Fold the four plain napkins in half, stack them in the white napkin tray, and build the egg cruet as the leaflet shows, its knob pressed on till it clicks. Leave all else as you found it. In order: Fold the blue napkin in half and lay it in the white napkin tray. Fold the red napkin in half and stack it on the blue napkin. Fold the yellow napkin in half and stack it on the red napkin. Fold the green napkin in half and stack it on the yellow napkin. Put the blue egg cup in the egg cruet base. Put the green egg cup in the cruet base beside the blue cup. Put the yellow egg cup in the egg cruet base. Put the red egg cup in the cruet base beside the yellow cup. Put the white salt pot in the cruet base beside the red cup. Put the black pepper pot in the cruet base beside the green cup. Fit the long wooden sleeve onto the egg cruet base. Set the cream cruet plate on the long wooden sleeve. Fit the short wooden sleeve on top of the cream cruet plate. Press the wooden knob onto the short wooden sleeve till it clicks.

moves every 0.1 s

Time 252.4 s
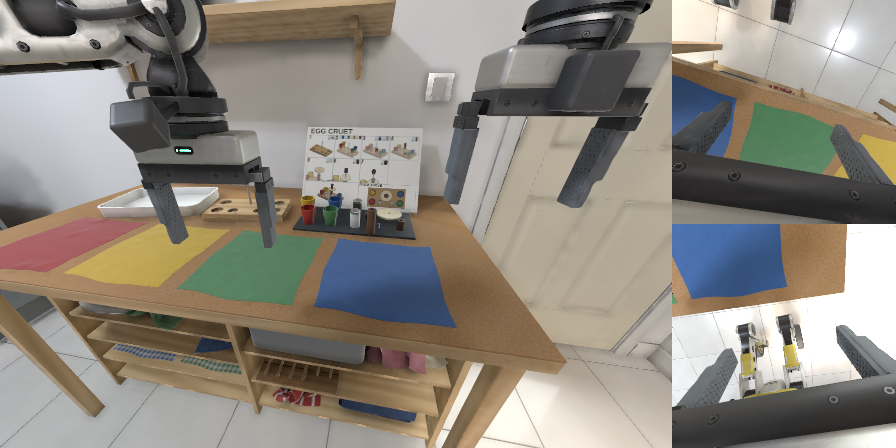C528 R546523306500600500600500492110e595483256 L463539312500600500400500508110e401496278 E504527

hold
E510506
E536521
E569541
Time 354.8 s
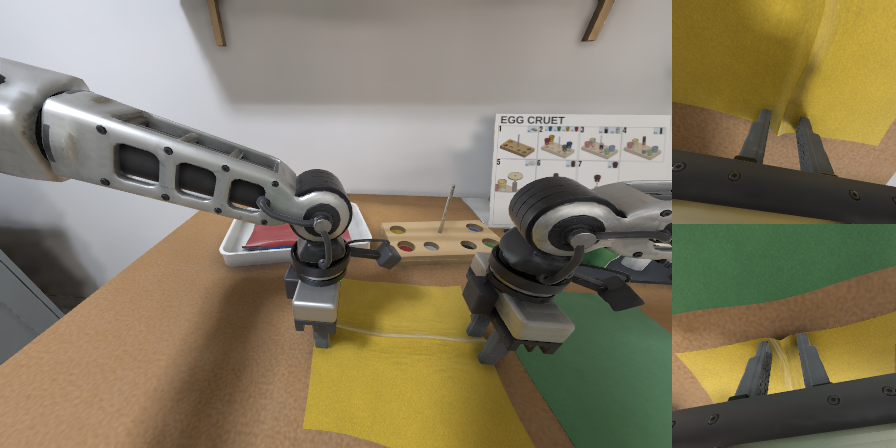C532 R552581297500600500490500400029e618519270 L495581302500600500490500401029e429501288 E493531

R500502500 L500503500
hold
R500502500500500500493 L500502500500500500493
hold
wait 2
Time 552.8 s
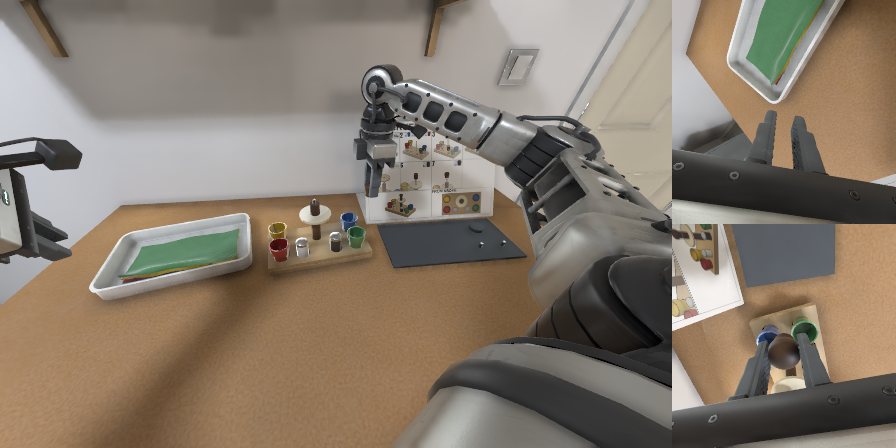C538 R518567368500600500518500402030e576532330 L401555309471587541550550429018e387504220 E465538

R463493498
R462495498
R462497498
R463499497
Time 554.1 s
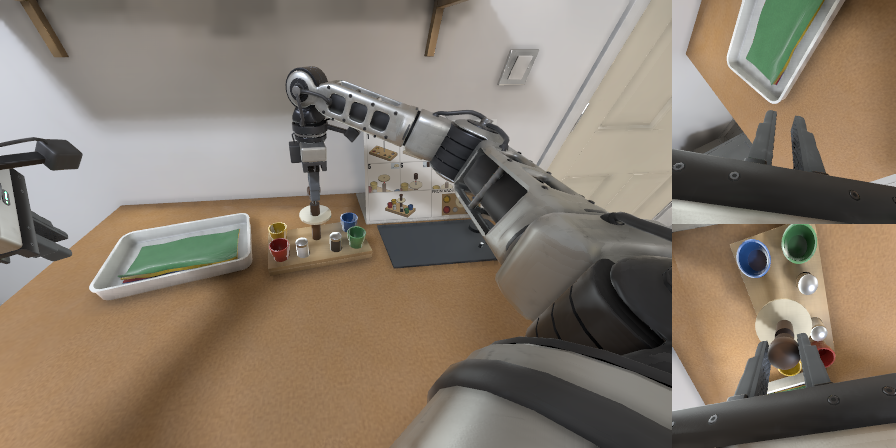C538 R487568366500600500518500402030e550532337 L401555309471587541550550429018e387504220 E465538

R500501500
R500503500
R500503500
R500503500
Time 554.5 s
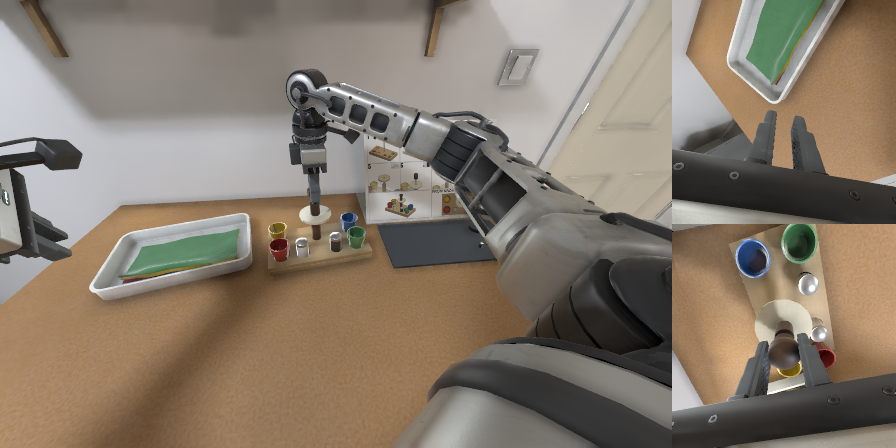C538 R487569366500600500519500402030e550532337 L401555309471587541550550429018e387504220 E465538

R500502500
R500502500
R500502500
R500502500
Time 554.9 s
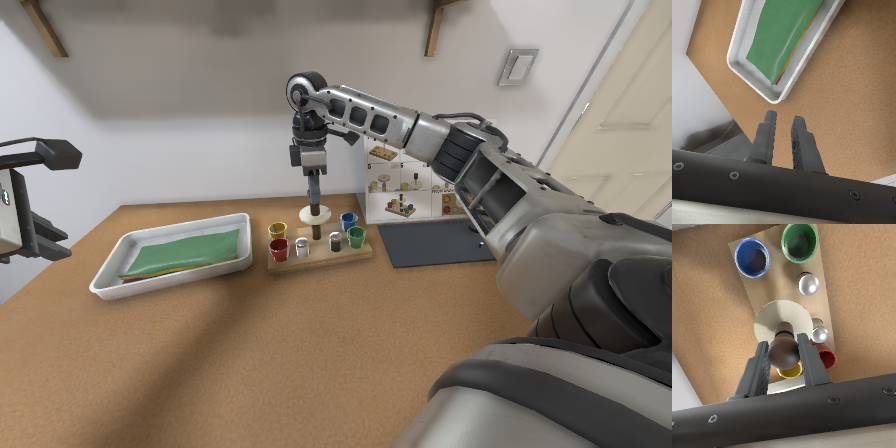C538 R487570366500600500519500402030e551533337 L401555309471587541550550429018e387504220 E465538

R500502500
R500502500
R500503500
hold
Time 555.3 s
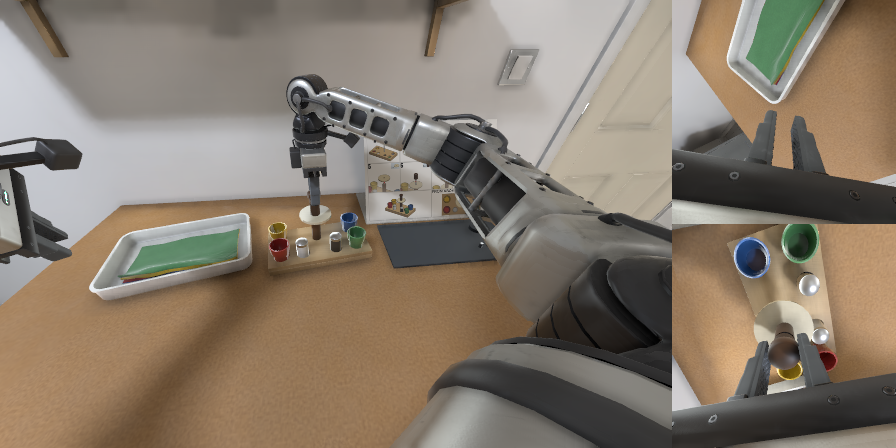C538 R487571366500600500519500402030e551533337 L401555309471587541550550429018e387504220 E465538

R500502500
R500502500
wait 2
R500503500
hold
R500504500
R500505500
hold
R500506500
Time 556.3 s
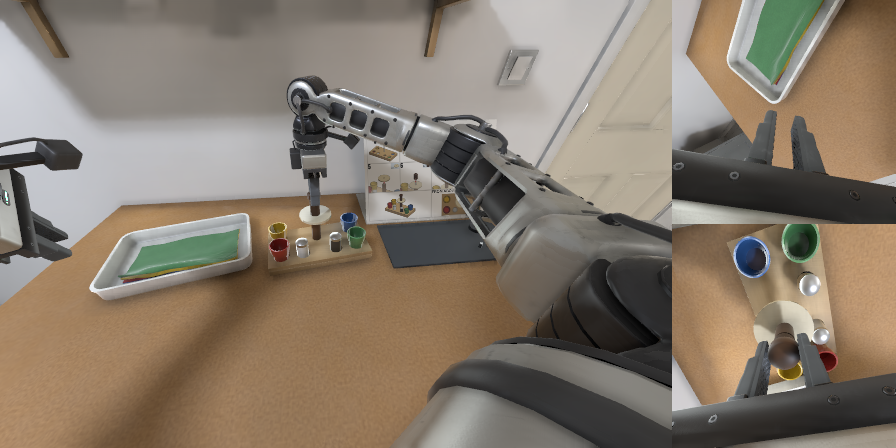C538 R486572366500600500519500402030e551534337 L401555309471587541550550429018e387504221 E465538

R500506500
R500507500
hold
R500508500
R500509500
R500510500
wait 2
R500508500
R500506500
R500504500
R500502500
R500501500
R500500500
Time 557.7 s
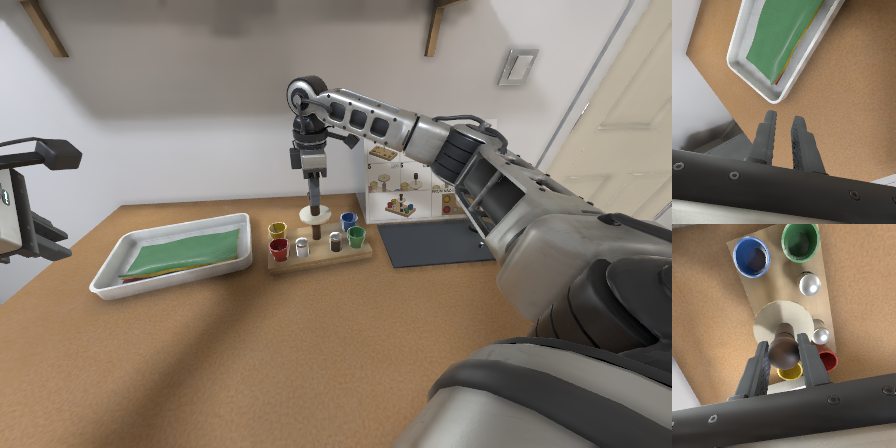C538 R486572366500600500518500402030e551534337 L401555309471587541550550429018e387504220 E465538

R500499500
hold
R500498500
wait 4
R500499500500500500530
R500500500
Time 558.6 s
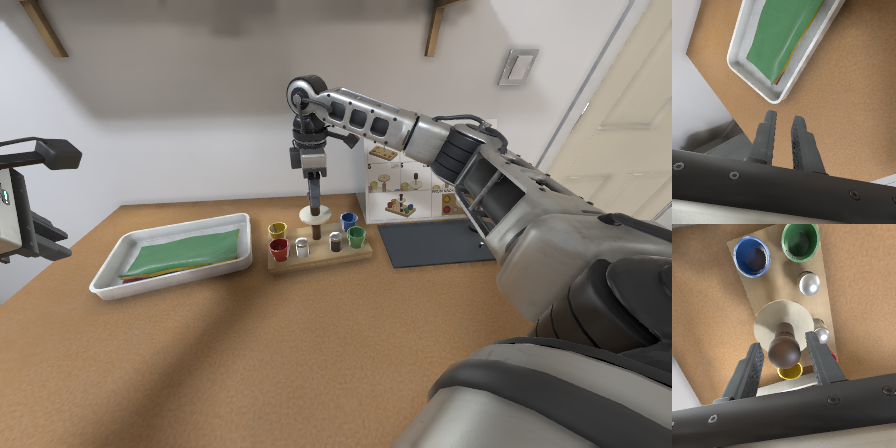C538 R486571366499600500518500402047e551533337 L401555309471587541550550429018e387504220 E465538

hold
R501501500
R500495499
R500488499
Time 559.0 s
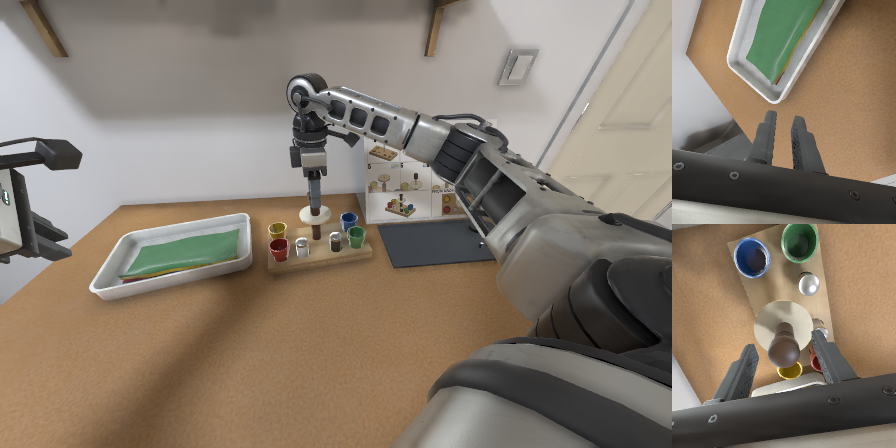C538 R487571366500600500518500402060e551533337 L401555309471587541550550429018e387504220 E465538

R500480500
R501475500500499500540e499482499 L500500500500500500540
R502475497500499500540e500478499 L500500500500500500540
R505477495500500500540e504479498 L500499500500500500540
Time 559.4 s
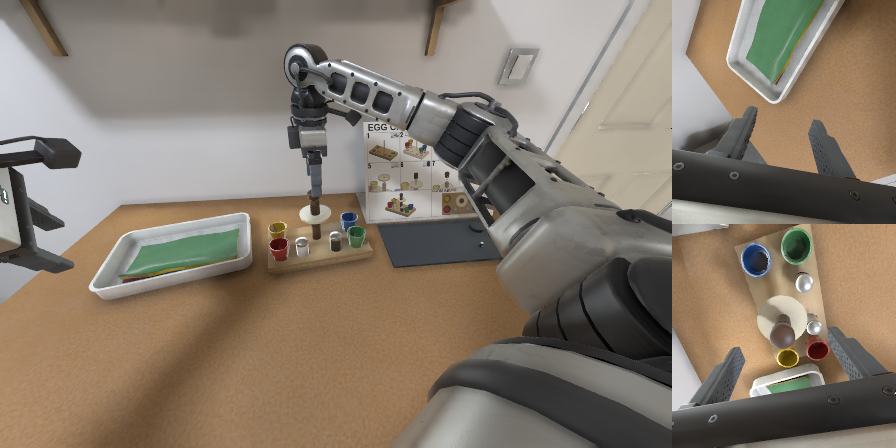C538 R487561365499600500519500402093e550526337 L401555309471587541550550429058e388504220 E465538

R511485488500501500517e513484497 L500500500500500500540
R516493482e523489495 L500501500500500500540
R519497479 L500500500500500500513
R519497478
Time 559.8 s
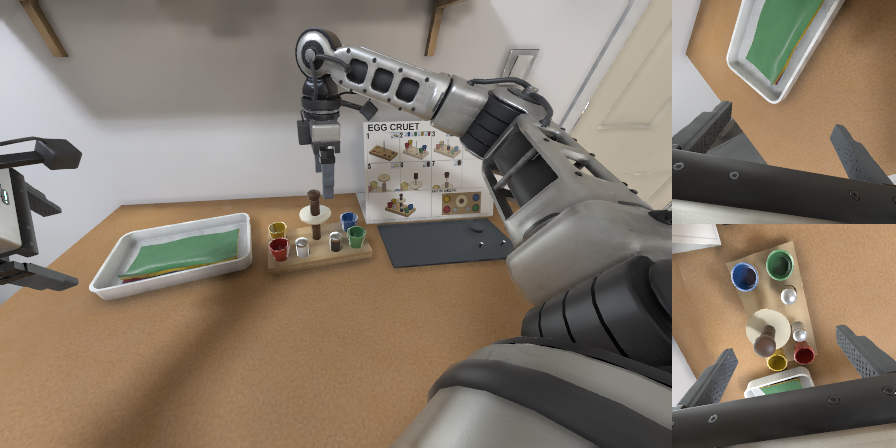C538 R494556357499600500518500402110e558522335 L401555309471587541550550429110e387504220 E465538

R518496478
R518496479
R519496479
R519496479
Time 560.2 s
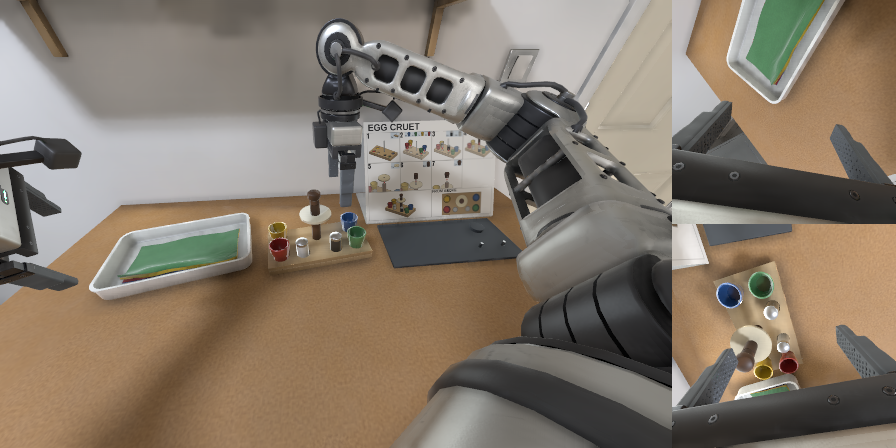C538 R502555348499600500518500402110e568523332 L401555309471587541550550429110e387504220 E465538

R518496479
R518496479
R515497483
R510498488
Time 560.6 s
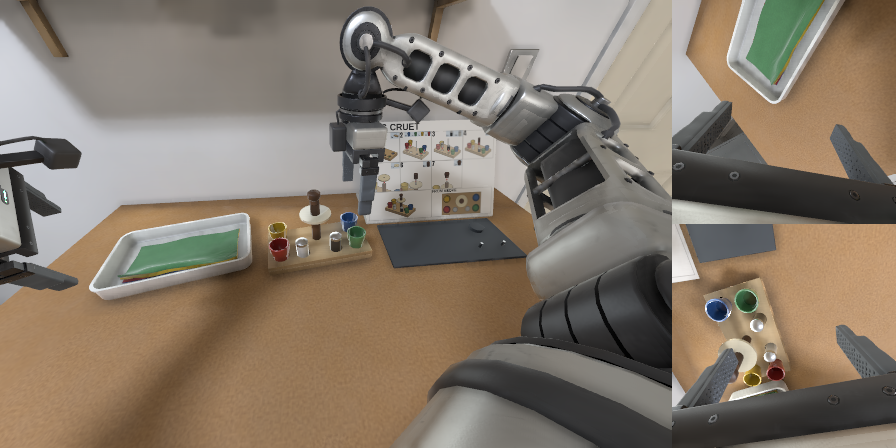C538 R509553340499600500518501402110e575523329 L401555309471587541550550429110e387504220 E465538

R505499494
R502500498
hold
hold
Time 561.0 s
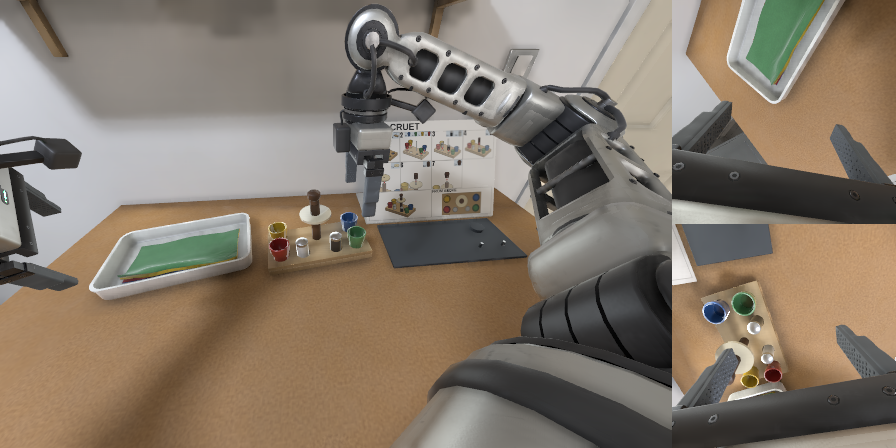C538 R510553339499600500518500402110e577524329 L401555309471587541550550429110e387504220 E465538

hold
hold
hold
hold
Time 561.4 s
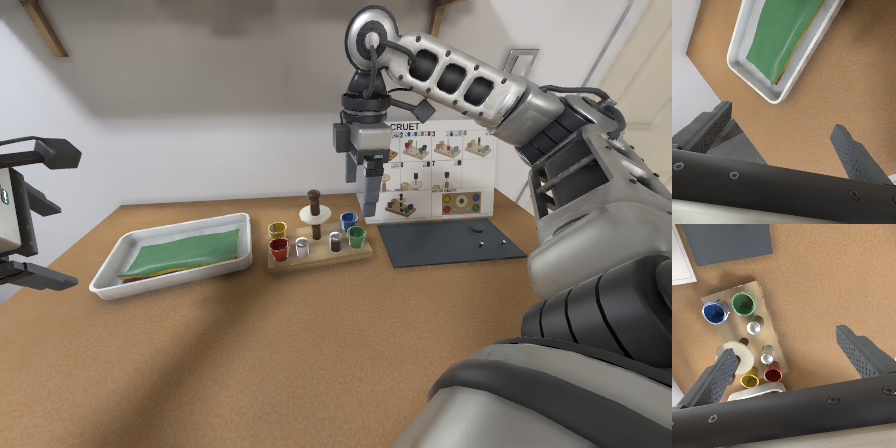C538 R510553339499600500518500402110e577524329 L401555309471587541550550429110e387504220 E465538

hold
hold
hold
hold
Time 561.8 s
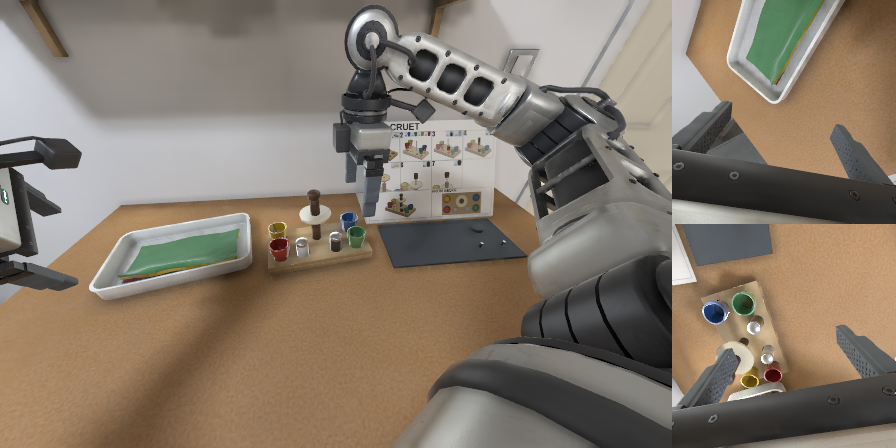C538 R510553339499600500518500402110e577524329 L401555309471587541550550429110e387504220 E465538

done
